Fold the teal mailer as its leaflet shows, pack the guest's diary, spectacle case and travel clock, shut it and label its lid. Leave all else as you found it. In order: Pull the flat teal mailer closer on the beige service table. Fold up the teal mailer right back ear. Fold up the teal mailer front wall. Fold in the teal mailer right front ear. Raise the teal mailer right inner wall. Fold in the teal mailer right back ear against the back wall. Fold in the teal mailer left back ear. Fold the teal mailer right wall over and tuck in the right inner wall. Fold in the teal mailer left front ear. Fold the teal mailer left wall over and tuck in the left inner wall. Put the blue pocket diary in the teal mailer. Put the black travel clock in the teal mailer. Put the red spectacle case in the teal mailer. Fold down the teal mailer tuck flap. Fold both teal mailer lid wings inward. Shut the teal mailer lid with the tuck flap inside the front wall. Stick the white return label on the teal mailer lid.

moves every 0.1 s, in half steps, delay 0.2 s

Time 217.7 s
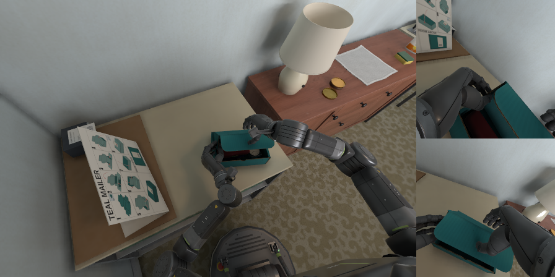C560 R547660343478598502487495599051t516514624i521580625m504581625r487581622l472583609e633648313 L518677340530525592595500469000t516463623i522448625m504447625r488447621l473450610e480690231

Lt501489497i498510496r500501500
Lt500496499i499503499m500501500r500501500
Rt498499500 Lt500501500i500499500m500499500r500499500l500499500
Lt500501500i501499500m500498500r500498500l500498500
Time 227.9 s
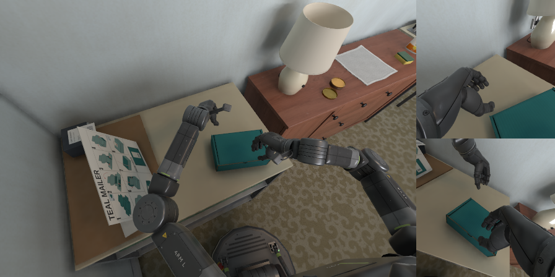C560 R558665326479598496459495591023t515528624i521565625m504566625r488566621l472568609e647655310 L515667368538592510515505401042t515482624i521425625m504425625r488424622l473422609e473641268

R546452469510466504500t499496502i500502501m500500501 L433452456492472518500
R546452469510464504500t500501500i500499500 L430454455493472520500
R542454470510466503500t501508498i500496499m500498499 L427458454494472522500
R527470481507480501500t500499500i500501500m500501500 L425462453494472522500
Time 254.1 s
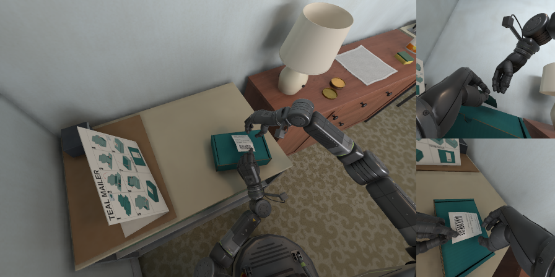C560 R555672353494600494419498559022t515528624i521565625m504566625r488566621l472568609e643652307 L554679335514508599562577485000t509455623i517449625m506455564r490457557l478459551e512710225

R464534497e469494487 L501516497
R477538496e482502492 L502510495
R490536496e494506496 L503502497
R497528497e500504500
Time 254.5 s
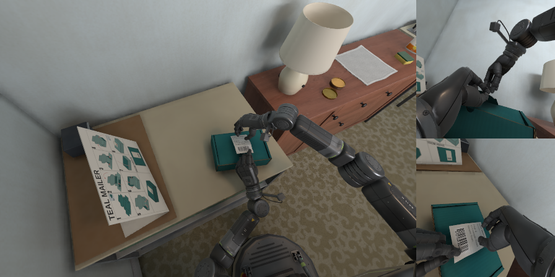C560 R546680353494600494419499559022t515528624i521565625m504566625r488566621l472568609e635649304 L554683335514508599562577485000t509455623i517449625m506455564r490457557l478459551e513711225

R501522497e503504501
R502520499e502506499
R502514499e502502499
R503512497e500502500
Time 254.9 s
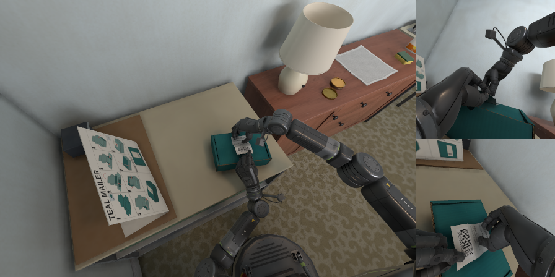C560 R545686353494600494420498559022t515528624i521565625m504566625r488566621l472568609e635650304 L554684335514508599562577485000t509455623i517449625m506455564r490457557l478459551e513711224

R503506497
hold
hold
Rt501498500m500501501
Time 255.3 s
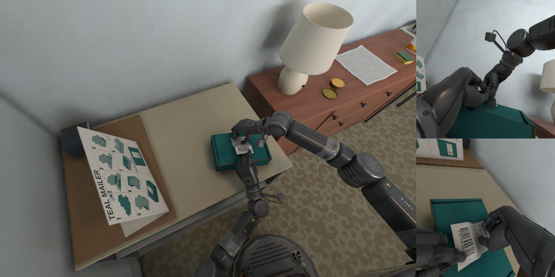C560 R544688353493600495420498559020t514530624i521565625m504565624r488566621l472568609e635650304 L554683335514508599562577485000t509455623i517449625m506455564r490457557l478459551e513711224

Rt502497500 Lt502498499i500503499
Rt502497501m500501502 Lt500499500i500500501
Lt500501500i500499500
Rt501499500m500502501 Lt501502500i500498499
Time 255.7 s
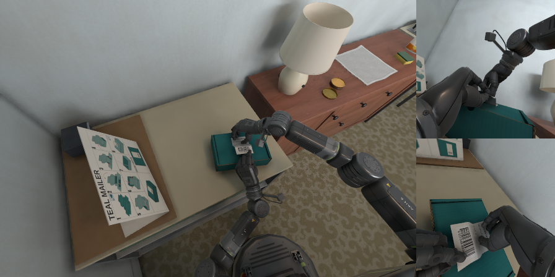C560 R544688353493600495420498559021t514529624i521565625m504564624r488566621l472568609e635650304 L554684335514508599562577485000t508456623i517448625m506455564r490457557l478459551e513711224

Rt501505499i500497500m499500500 Lt501503500i500497499
Rt501506499 Lt501503500i499496500
Rt501505499 Lt504513501i499490501m500500502r500500502l500500502
Rt500496501i500502500m500502501 Lt506515502m500501507r500503504l500501503
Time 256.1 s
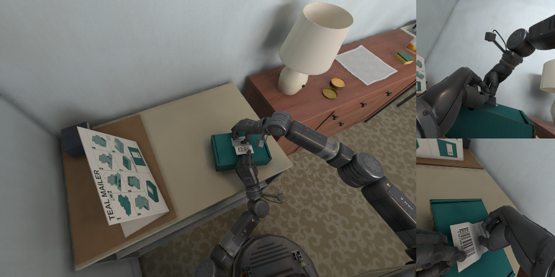C560 R544688353493600495419498559018t515531624i521564625m504564624r488566621l472568609e635650304 L554684335514508599562577485000t508457622i517446624m506455564r490457557l478459551e513711224

Rm501502501 Lt508516502m500500505r500503504l501502506
Rm501503502 Lt507511501m500500503r500501503
Rm501503502 Lt505507500i499499500m500500502r500500502l500500503
Rt500497500m500504502 Lt504503500r500500502l500500502
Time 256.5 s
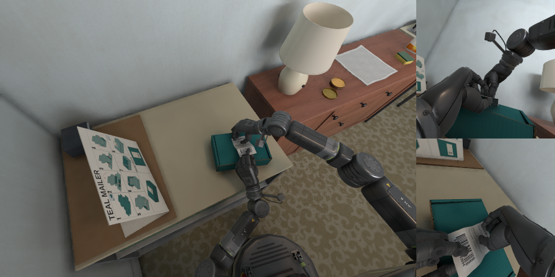C560 R544688353493600495419498559018t515531624i521565625m504563624r488566621l472568609e636650304 L554684335514508599562577485011t514472624i516437625m507456569r490460561l478460556e513711224

Lm500500502r500500502
Rt500497500m500505502 Lt501499500m500500502r500500502
L503496497t500498500m500500502r500500502l501500501
Rt501498501m500506502 L504496494t500497500r500500502l501500501
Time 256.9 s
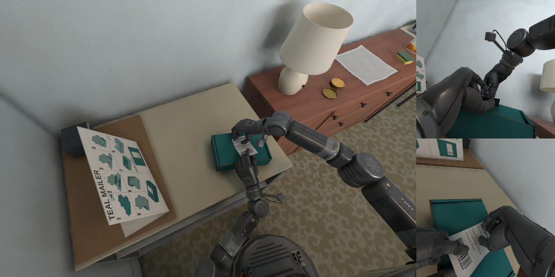C560 R544688353493600495420498559020t515529624i521565625m504563624r488566621l472568609e636650304 L554684335514508599562577485015t518476624i515436625m507456571r490459563l478461558e513711224

Rm499506503 L503496486t499496500m500500502
Rm499507503 L502494473t499495500
L503494464t500495500
L503496464t500495500
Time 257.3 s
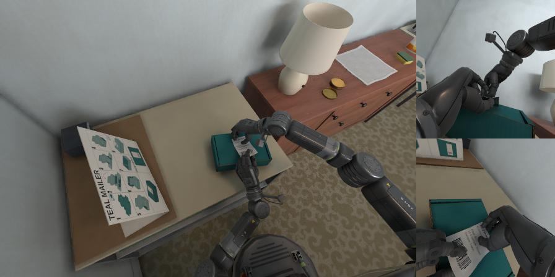C560 R544688353493600494420498559022t516527625i521565625m504565625r488566621l472568609e636650304 L554683333514508599562577485013t516474624i515436625m507456573r490459565l479461559e513711223

Rt499501500 L502492456
L497486434t499498500e473490455
L486472417e460476443
Rt500501499 L471456412e447460437
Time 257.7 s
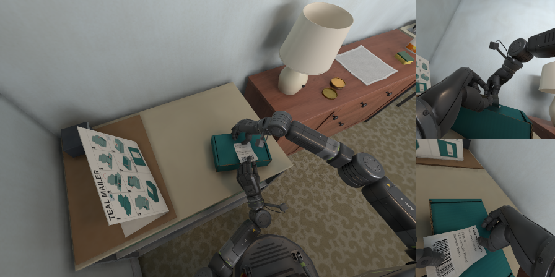C560 R544688353493600495420498559023t516527625i521565625m504565625r488566621l472568609e635650304 L554682324514508599562577485008t515469625i515436625m507456574r490459565l479461559e511711218

L456440423e439442439
L445432434e436426444
L458446454t500501500e449434460
L483474479
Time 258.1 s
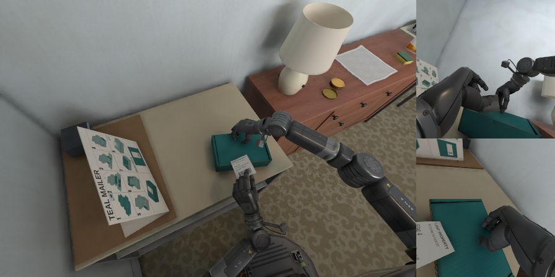C560 R544688353493600495420498559022t515528624i521565625m504565625r488566621l472568609e635650304 L546672306514508599562577485007t515468624i515436625m507456574r490459565l479461559e500702204

Lt499501500
Lt499501500
Rm500506502
Lt500501500
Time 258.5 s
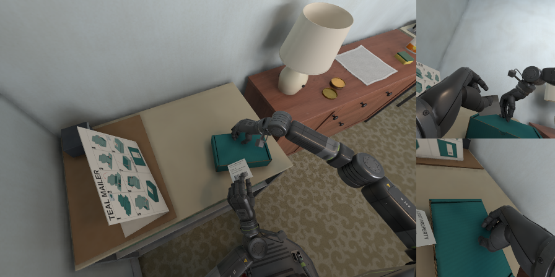C560 R544688353493600495420498559022t515528624i521565625m504565625r488566621l472568609e636650304 L542667302514508599562577485008t515469624i515436625m507456574r490459565l479461559e493694199

hold
hold
hold
R504482499e499484498 L505490507500504506500
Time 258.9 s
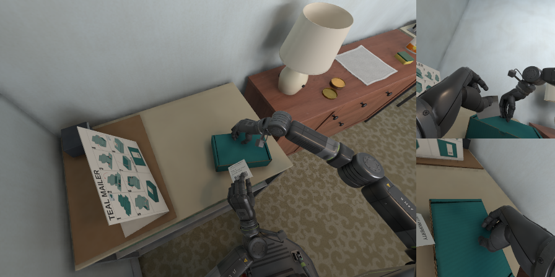C560 R544688353493600495420498559022t515528624i521565625m504565625r488566621l472568609e636650304 L542667302514508599562577485009t515470624i515436625m507456574r490459565l479461559e493694199

R510462498e505466502 L507484512499506513500
R530452499500494500500m501500500e530460511 L507480512498508516500
R551458497500488500500m500496498e553472520 L510482515498508516500
R561460495500486500500m500495498e560482521 L516490539497508514500
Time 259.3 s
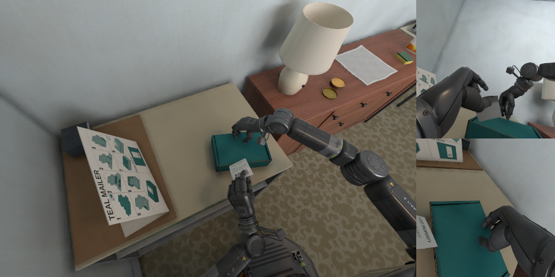C560 R545683353494600494419498559025t515528624i521565625m504571627r488566621l472568609e636646304 L542665304516510598556581483009t515470624i515436625m507456574r490459565l479461559e492692200

R561462495500486500500t500500501e556488516 L519500563499508513500t501500500
R559462496498486501500 L517504573500508515500
R552464496498488501500 L515504569497508514500
R535478497500492500500 L516506560498508512500
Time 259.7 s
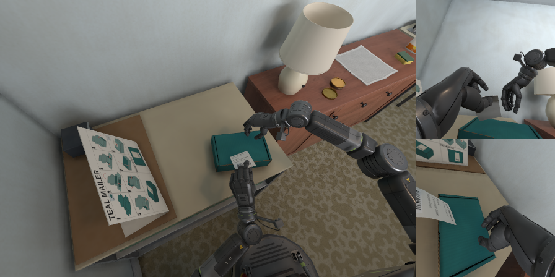C560 R558675353494600494414498550022t515528624i521565625m504566625r488566621l472568609e649642308 L546664314521513597546586479009t515470624i515436625m507456574r490459565l479461559e492692206

R514490497 L514508550499506509500
L511508548499504509500
L510508546499504509500e511502537
L512508545499504509500t500499500
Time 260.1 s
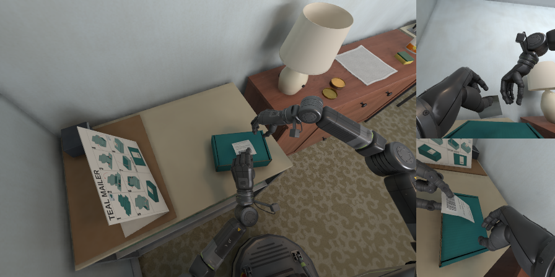C560 R564671352494600494411498546022t515528625i521565625m504566625r488566621l472568609e656641310 L548666327525516596538589475009t515470624i515436625m507456574r490459565l479461559e495695216

L511506543499504509500
L509504527
Lt499500500
hold
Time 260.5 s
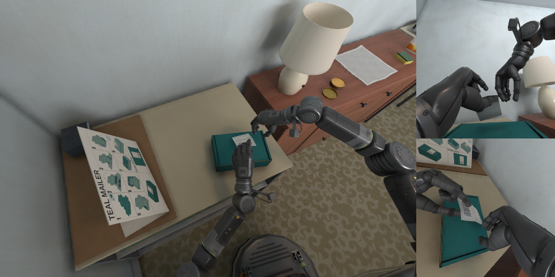C560 R563672352494600494411498546022t515528625i521565625m504566625r488566621l472568609e656641310 L550668337527518595531591474008t516470624i515436625m507456574r490459566l479461559e498696223

hold
hold
hold
hold
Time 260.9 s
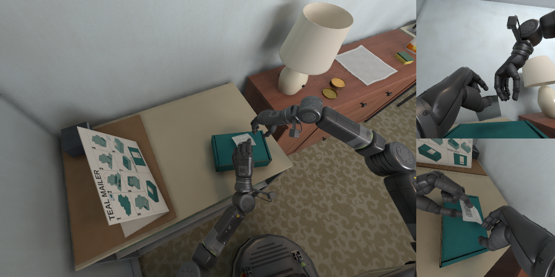C560 R563671352494600494411498546022t515528625i521565625m504566625r488566621l472568609e656641310 L550669337527518595531591474008t515470624i515436625m507456574r490459565l479461559e499696224

hold
hold
hold
L501508502499502503500t500501499
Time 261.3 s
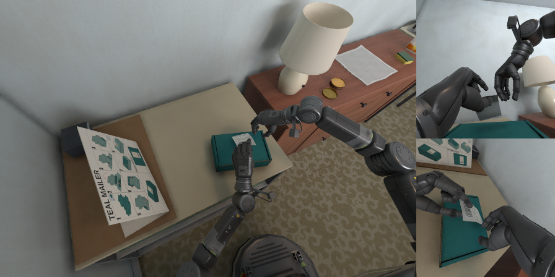C560 R563672352494600494411498546022t515528625i521565625m504566625r488566621l472568609e656641310 L550669338527518595531591474008t515470624i515436625m507456574r490459565l479461559e499696224

R497500499 L502522506499504507500
R464510497 L503528501t500501500
R431522494 L502528495
R428530488e425504479 L502528488e502508488
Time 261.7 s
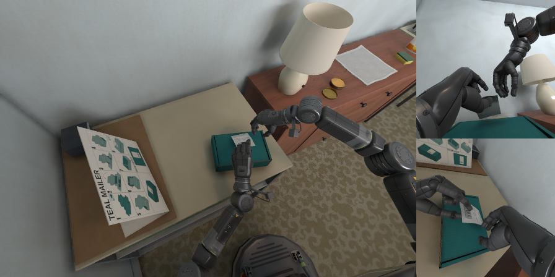C560 R562672352494600494411498546022t515528625i521565625m504566625r488566621l472568609e655641309 L550672338527520594528592473009t515470624i515436625m507456574r490459566l479461559e499696224

R447534487e448500484 L503528486
R470534490e470506490 L506528487t501500500
R486536493 L506524489
R496532495 L503514492
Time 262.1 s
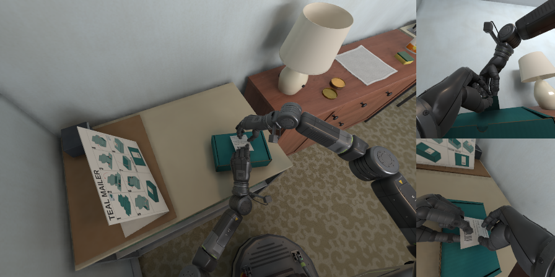C560 R548679350495600493411498546022t515528625i521565625m504566625r488566621l472568609e641641306 L550679336528520594528592473010t515471624i515436625m507456574r490459565l479461559e499699221

R499528496 Lt500499500
R501524497
R503520497
R504512499 L504496499
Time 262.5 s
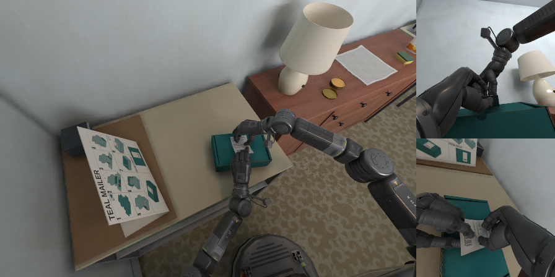C560 R547687350494600494411498546022t515528625i521565625m504566625r488566621l472568609e640645305 L551682335528520594528592473010t515471624i515436625m507456574r490459565l479461559e500700219

hold
Lt502496499
Lt503495499
Rt499500499
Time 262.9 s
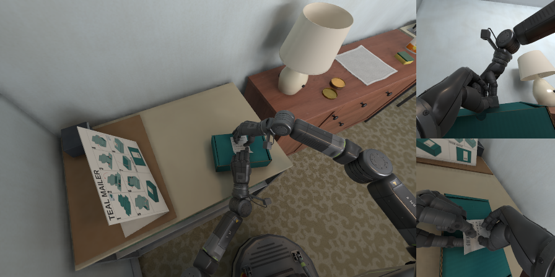C560 R547688350494600494411498546022t516528625i521565625m504566625r488566621l472568609e640646306 L551682335528520594528592473012t513473625i515436625m507456574r490459565l479461559e500700219

Lt503494499
Lt503494499
Rm500500501
Lt503495499
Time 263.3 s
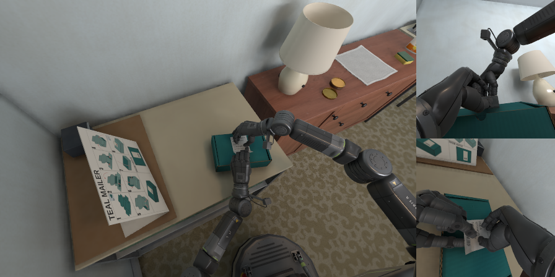C560 R546688350494600494411498546022t516528624i521565625m504565625r488566621l472568609e640646306 L551682335528520594528592473010t514471625i515436625m507456574r490459565l479461559e500700219

L503496490
Rt499501500 L502498484t500501500
L504498483t499503500
Rm500501502 L504498483
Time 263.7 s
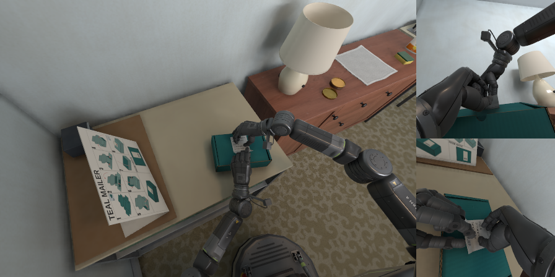C560 R546688350494600494411497546022t515528624i521565625m504565625r488566621l472568609e640646306 L551682334528519594528592473005t517467624i515436625m507456574r490459565l479461559e500700219

Rt498501501 L504498483
L504498483
Rt499501501 L504496490
Rm500502501
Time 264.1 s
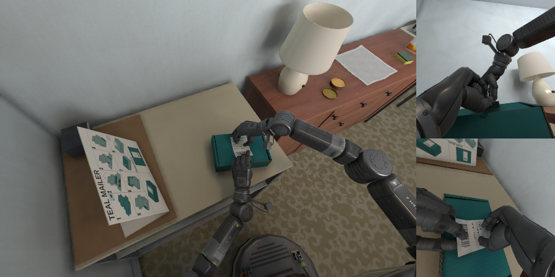C560 R546688350494600494411497546021t515528624i521565625m504564625r488566621l472568609e640646306 L551682330528520594528592473009t516470624i515436625m507456574r490459565l479461559e499700216

Rt499500500 L502498499
Rm500502501
hold
Rm500502501
Rt499499499 L497488486
L489472461
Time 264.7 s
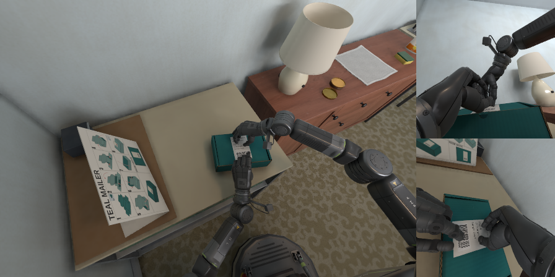C560 R546688350494600494411497546021t515529625i521565625m504565625r488566621l472568609e640646306 L552681329528520594528592473009t516470624i515436625m507456574r490459565l479461559e499700215

R504498499m500503501 L473454444
R504482499t500499500 L455442441e447426444
R508474482 L437436450
R517478452t501500500m500499499 L423434460
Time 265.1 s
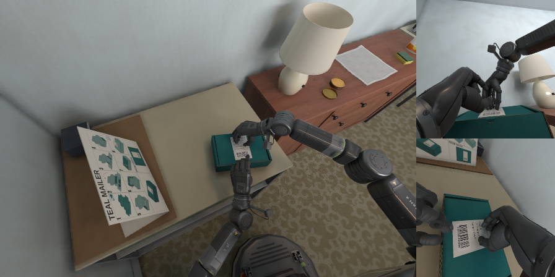C560 R546688350494600494411498546022t514528624i521565625m504565625r488566621l472568609e640646306 L548676323527520594528592473009t516470624i515436625m507456574r490459565l479461559e494695209

R521496446 L423442471
R514510466 L425448481
R506518487m500499500e505504502 L444466490
R501520497e500504500 L473484498
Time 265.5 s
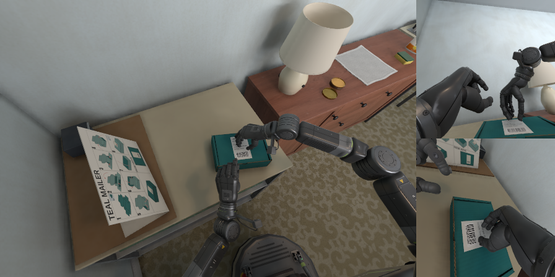C560 R549685342494600494411497546023t515528624i521565625m504566625r488566621l472568609e647644308 L532663314528520594528592473009t516470624i515436625m507456574r490459566l479461559e484674197

R502512499 L496494500500500500500
hold
R504504499
hold
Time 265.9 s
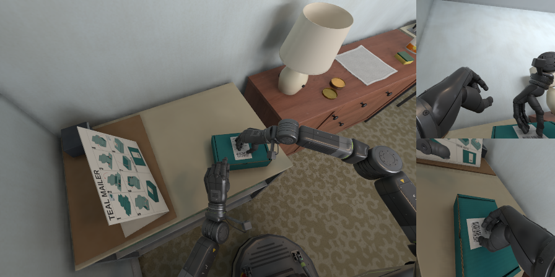C560 R549688341494600494411497546022t515528624i521565625m504565625r488566621l472568609e648645308 L524659313528520594528592472009t516470624i515436625m507456574r490459566l479461559e482666193

R504494499
R504480499
R504472483
R508478456
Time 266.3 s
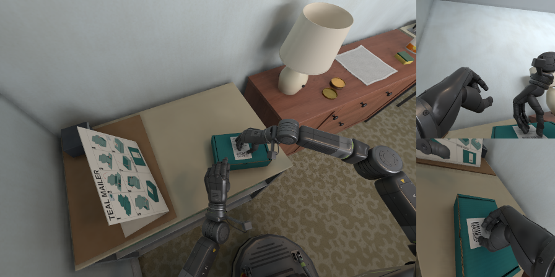C560 R549688341494600494411498546022t515528624i521565625m504566625r488566621l472568609e648645308 L525659313528520594528592472009t516470624i515436625m507456574r490459566l479461559e482666193

R510496451
R506510467
R504518488
R501520497
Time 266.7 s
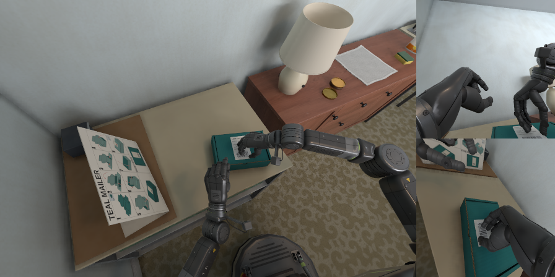C560 R550685333494600494411498546022t515528624i521565625m504565625r488566621l472568609e652642309 L525659312528520594528592473009t516470624i515436625m507456574r490459566l479461559e482666193

R502514499
hold
hold
hold
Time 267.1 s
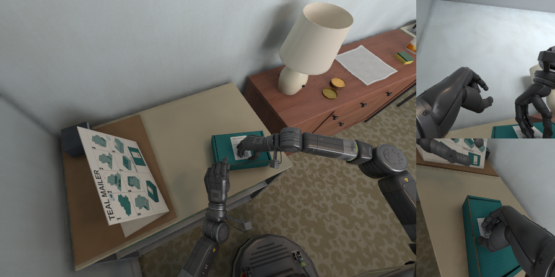C560 R550688333494600494411497546022t515528624i521565625m504565625r488566621l472568609e652644309 L525659313528520594528592472009t516470624i515436625m507456574r490459566l479461559e482666193

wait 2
R506480498
R510458498e502474499
R525436497e517462500
R544430491e538462502
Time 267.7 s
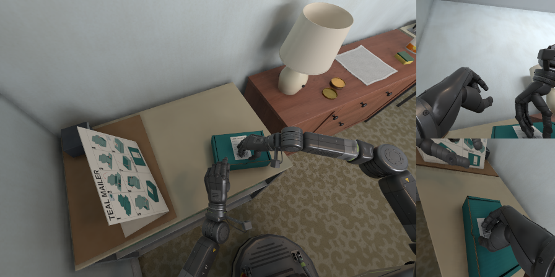C560 R551686333494600494411498546022t515528624i521565625m504565625r488566621l472568609e652644309 L525659313528520594528592472009t516470624i515436625m507456574r490459566l479461559e482666193

R572438480
R591454470
R599458467
R598460465
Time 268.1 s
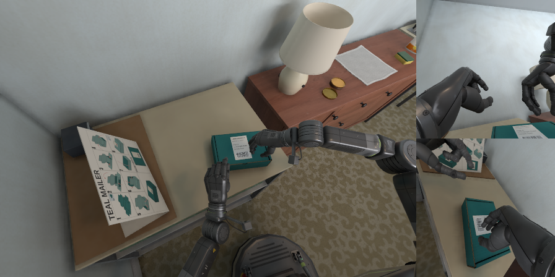C560 R562673330494600494411497546022t515528624i521565625m504565625r488566621l472568609e662636310 L525659312528520594528592472009t516470624i515436625m507456574r490459566l479461559e482666193

R598462465e592480487
R592462467
R558476479
hold
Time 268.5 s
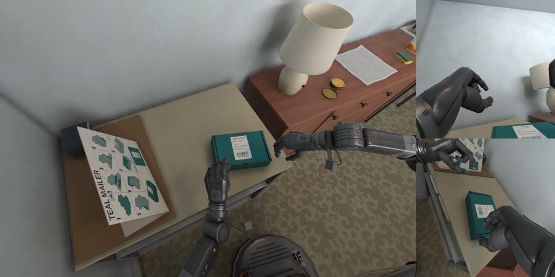C560 R583665323494600494411497546022t515528624i521565625m504565625r488566621l472568609e683632308 L525659313528520594528592472009t516470624i515436625m507456574r490459566l479461559e482666193

R502498499
R500498500
hold
hold
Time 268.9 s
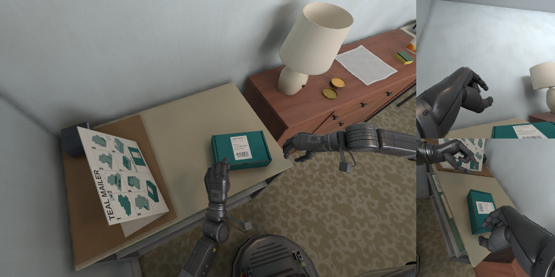C560 R587663321494600494411498546022t515528624i521565625m504565625r488566621l472568609e689631307 L524659313528520594528592472009t516470624i515436625m507456574r490459566l479461559e482666193

hold
hold
hold
hold
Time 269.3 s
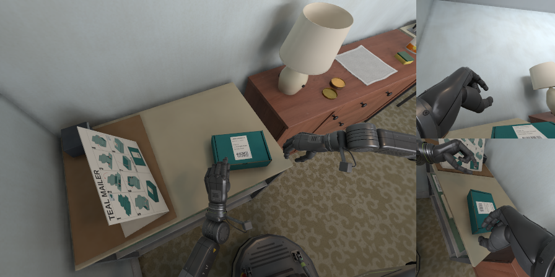C560 R588663321494600494411498546022t515528624i521565625m504565625r488566621l472568609e689631307 L525659313528520594528592472009t516470624i515436625m507456574r490459566l479461559e482666193

hold
hold
hold
hold
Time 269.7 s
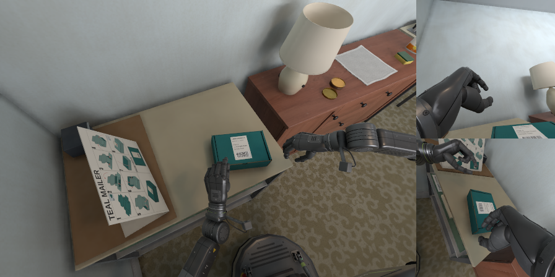C560 R588663321494600494411498546022t515528624i521565625m504565625r488566621l472568609e689631307 L525659313528520594528592472009t516470624i515436625m507456574r490459566l479461559e482666193

hold
hold
hold
hold
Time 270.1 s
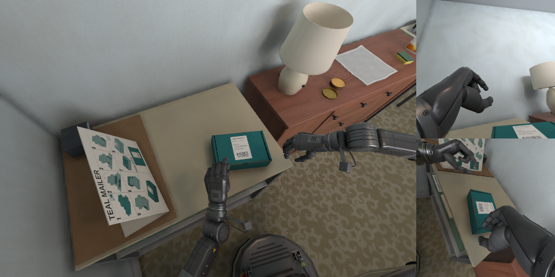C560 R588663321494600494411498546022t515528624i521565625m504565625r488566621l472568609e689631307 L525659313528520594528592472009t516470624i515436625m507456574r490459566l479461559e482666193

done
